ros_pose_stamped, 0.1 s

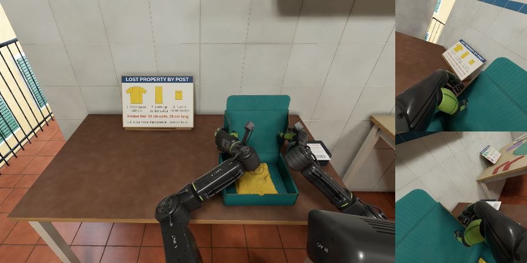R 663 -122 1032, 89 33 -33, 34 -94 -1, 24, tips 15 30 124, 21 71 126, 4 68 125, -12 64 121, -28 67 110. L 664 103 1033, 88 -34 -34, -36 -93 -1, 24, tips 15 -30 124, 21 -70 125, 5 -68 125, -13 -64 122, -28 -66 109. Base. Camera -57 230 1572, 80 1 -60, 0 -100 -1
right_pose: {position: {x: 0.6633, y: -0.1218, z: 1.0320}, orientation: {x: -0.804, y: -0.140, z: -0.569, w: 0.103}}
right_gripper: {position: 0.0242}
right_thumb: {thumb_x: 0.0150, thumb_y: 0.0303, thumb_z: 0.1242}
right_index: {index_x: 0.0213, index_y: 0.0707, index_z: 0.1256}
right_middle: {middle_x: 0.0038, middle_y: 0.0683, middle_z: 0.1254}
right_ring: {ring_x: -0.0121, ring_y: 0.0639, ring_z: 0.1210}
right_little: {little_x: -0.0276, little_y: 0.0666, little_z: 0.1095}
left_pose: {position: {x: 0.6643, y: 0.1026, z: 1.0333}, orientation: {x: 0.804, y: -0.153, z: 0.566, w: 0.103}}
left_gripper: {position: 0.0239}
left_thumb: {thumb_x: 0.0151, thumb_y: -0.0302, thumb_z: 0.1241}
left_index: {index_x: 0.0209, index_y: -0.0703, index_z: 0.1252}
left_middle: {middle_x: 0.0045, middle_y: -0.0680, middle_z: 0.1250}
left_ring: {ring_x: -0.0127, ring_y: -0.0641, ring_z: 0.1216}
left_little: {little_x: -0.0278, little_y: -0.0662, little_z: 0.1090}
base: {forward: 0.0000, left: 0.0000, turn_left: 0.000}

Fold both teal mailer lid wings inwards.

right_pose: {position: {x: 0.6626, y: -0.1152, z: 1.0328}, orientation: {x: -0.803, y: -0.143, z: -0.569, w: 0.105}}
right_gripper: {position: 0.0231}
right_thumb: {thumb_x: 0.0150, thumb_y: 0.0285, thumb_z: 0.1243}
right_index: {index_x: 0.0203, index_y: 0.0652, index_z: 0.1246}
right_middle: {middle_x: 0.0050, middle_y: 0.0670, middle_z: 0.1247}
right_ring: {ring_x: -0.0121, ring_y: 0.0655, ring_z: 0.1220}
right_little: {little_x: -0.0276, little_y: 0.0671, little_z: 0.1095}
left_pose: {position: {x: 0.6638, y: 0.0965, z: 1.0320}, orientation: {x: 0.804, y: -0.155, z: 0.565, w: 0.105}}
left_gripper: {position: 0.0230}
left_thumb: {thumb_x: 0.0151, thumb_y: -0.0333, thumb_z: 0.1241}
left_index: {index_x: 0.0209, index_y: -0.0690, index_z: 0.1244}
left_middle: {middle_x: 0.0046, middle_y: -0.0686, middle_z: 0.1249}
left_ring: {ring_x: -0.0127, ring_y: -0.0645, ring_z: 0.1216}
left_little: {little_x: -0.0277, little_y: -0.0666, little_z: 0.1089}
